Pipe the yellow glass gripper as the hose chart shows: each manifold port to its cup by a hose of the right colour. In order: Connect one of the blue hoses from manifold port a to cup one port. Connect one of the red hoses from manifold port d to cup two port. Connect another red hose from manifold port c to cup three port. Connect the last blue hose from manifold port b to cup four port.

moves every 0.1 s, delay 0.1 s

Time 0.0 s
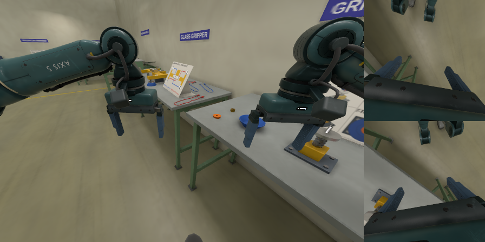C532 R556555308500600499400500508110e616532277 L470555320501600500400501508110e401521298

hold
R500498500 L500498500
R500492500e500492500 L500492500e500492500
R500483500e500483500 L500483500e500483500
R500476500e500477500 L500476500e500477500
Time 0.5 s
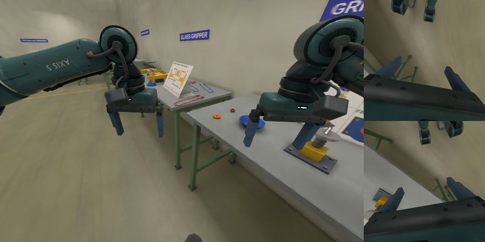C532 R556554308500600499400500508110e616532277 L470555320501600500400501508110e401520298

R500472500e499475501 L500472500e501475500
R500473500e499475501 L500473500e501476500
R500477500e500477500 L500477500e500477500
R500479500e500478500 L500479500e500478500
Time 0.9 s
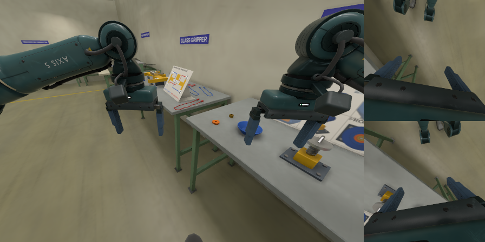C532 R556553308500600499400500508110e616532278 L470553320501600500400501508110e401520298

R500479500e500478500 L500479500e500478500
R500478500e500478500 L500478500e500478500
R500481500e501479500 L500481500e499479500
R500487500e502483499 L500487500e499483500
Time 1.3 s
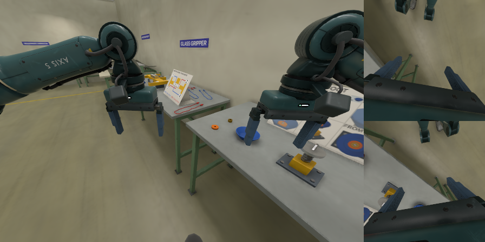C532 R556553308500600499400500508110e616532278 L470554320501600500400501508110e401520298

L500495500
hold
hold
hold
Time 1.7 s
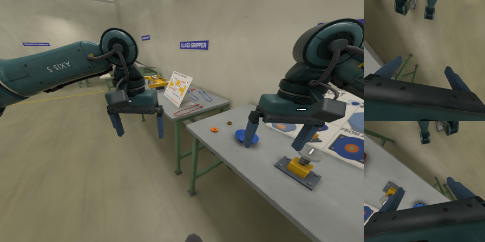C532 R556555308500600499400500508110e616532277 L470555320501600500400501508110e401521298

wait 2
R500499500500501500500
R500500501500503500500
R500500501499505500500
R500500502499507500500
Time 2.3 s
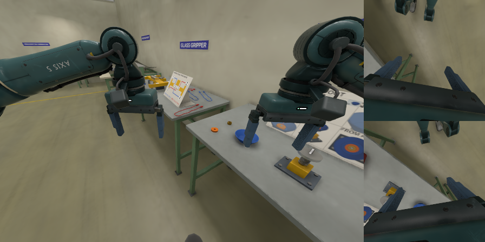C532 R556555308500600499401500511110e616532278 L470555320501600500400501508110e401521298

R499500502499510500500
R499500502499513501500e501496498
R500500503499515501500
R500500504499518500500
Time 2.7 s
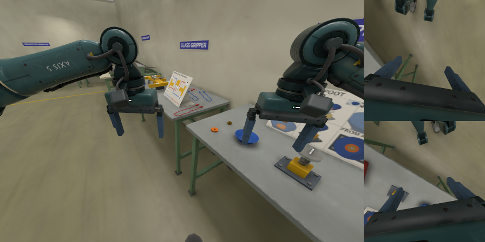C532 R556555309499600498404500526110e616531277 L470555320501600500400501508110e401521298

R500501505498520500500e500495499
R500501505498522501500e500494498
R500500505498525501500e500494498
R500500506497527500500e499493499
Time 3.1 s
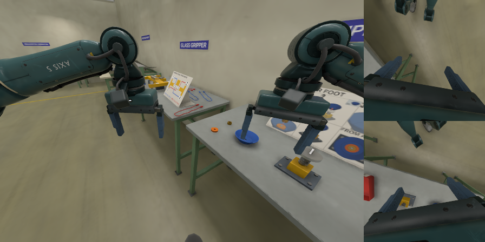C532 R556555311498600496416500554110e616529277 L470555320501600500400501508110e401521298

R501500507497529500500e500493498
R501501508497531500500e500491497
R502501508497533500500e500492497
R502500508497535499500e499492498
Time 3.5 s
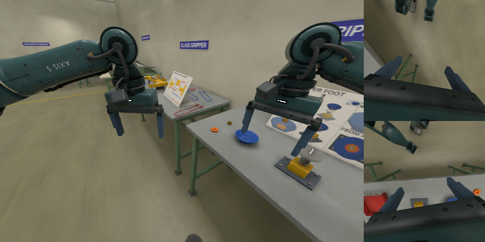C532 R556555314495600492446504584110e616526276 L470555320501600500400501508110e401521298

R503500509497537499500e499492498
R504500510497539499500e500490496
R505500511496541499500e500491496
R505500511496542499500e499491497
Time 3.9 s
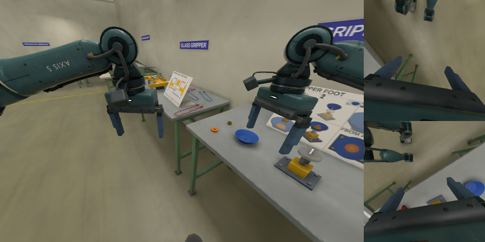C532 R558556318492599491498509600110e616522275 L470555320501600500400501508110e401521298

R506500512496543498500e499492497
R507499512496544498500e500491496
R508499513496545498500e500492496
R510499514496546499500e500491495
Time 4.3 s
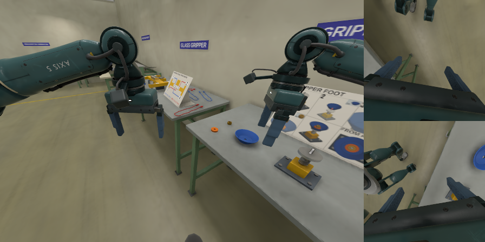C532 R560555323489599491557514581110e615519273 L470555320501600500400501508110e401521298

R511499514496547499500e500491494
R512498514496547499500e500490494
R513498514496547499500e500491494
R515497514496548499500e500491494
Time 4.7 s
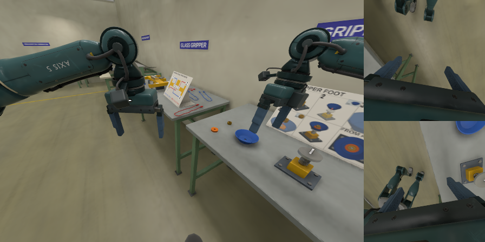C532 R565555329485599494595516527110e615515271 L470555320501600500400501508110e401521298

R516496514496548500500e500491494
R516496514496547500500e500491494
R517496513496547501500e500492494
R518495513496546501500e499491493
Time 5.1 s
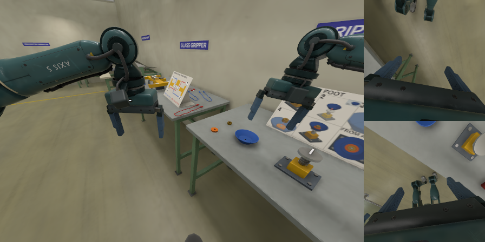C532 R572554335483598499590515460110e615511269 L470555320501600500400501508110e401521298

R520494513496546502500e500492492
R520494513497545502500e500492494
R521494511497543503500e501493492
R521494511497542503500e500493493
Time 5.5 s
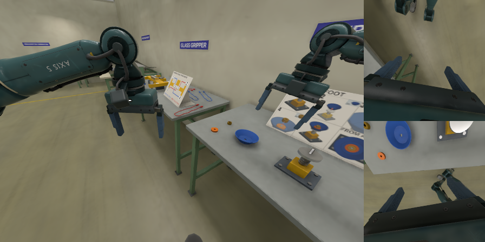C532 R580551340481598506546514412110e615508266 L470555320501600500400501508110e401521298

R521493510497541503500e499494494
R520493510498539504500e499493494
R520493508498537504500e500494494
R520493507498535504500e500494494
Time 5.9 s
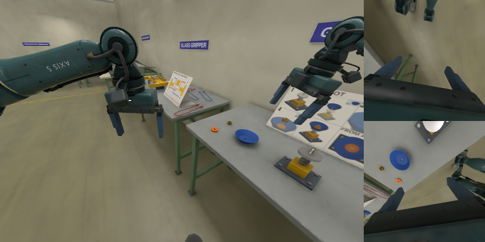C532 R589548344481597514489512401110e615505263 L470555320501600500400501508110e401520298

R520493507499533505500e500495494
R519492506499531505500e500496494
R518493505499529505500e500496495
R517493505500526504500e500496495
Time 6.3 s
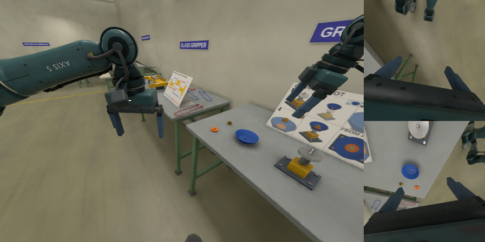C532 R597545347483596520445508417110e615503261 L470555320501600500400501508110e401521298

R516494504500523504500e500496496
R514494503500521504500
R512495502500519504500
R511496502500516503500
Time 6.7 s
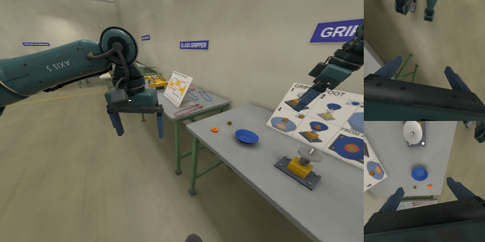C532 R604542348485595526420504439110e615502259 L470555320501600500400501508110e401521298

R510496502500513503500
R507497502500510502500
R505498501500507502500
R503499500500504501500
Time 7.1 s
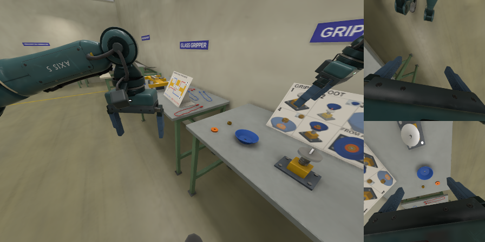C532 R608541349486595529411500455110e615502259 L470555320501600500400501508110e401521298

hold
R500500500
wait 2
R500500500 L500500501500499500500
L501500504497494500500e503494500
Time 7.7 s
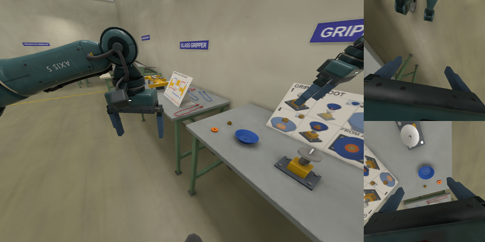C532 R608541349486595529410500457110e615502259 L470555320501600500400501508110e401521298

L501500509494487500500e506490500
L503499514491480499500e508492502
L504499516490475499500
L504499518489473498500
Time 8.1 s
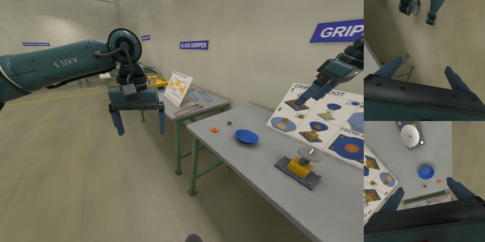C532 R608541349486595529410500457110e615502259 L471555324502600490401501486110e404518299

L504499518489473496500
L505499519489473495500
L506499519490473494500
L506499519491474494500
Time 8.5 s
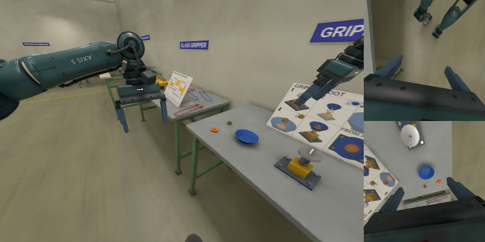C532 R608541349486595529410500457110e615502259 L473554332514596477414500449110e406520302

L506498520491474493497
L507498521491474491500e498505500
L507498522492475489494e495506499
L507497522492476487500e493509499
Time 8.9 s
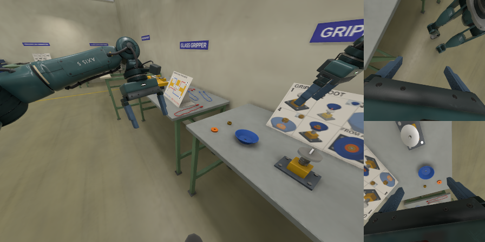C532 R608541349486595529410500457110e615502259 L476554340534590474439500421103e406522302

L508497523492477484490
L508498524492479482500
L508497525493480480488
L508496526494481479500
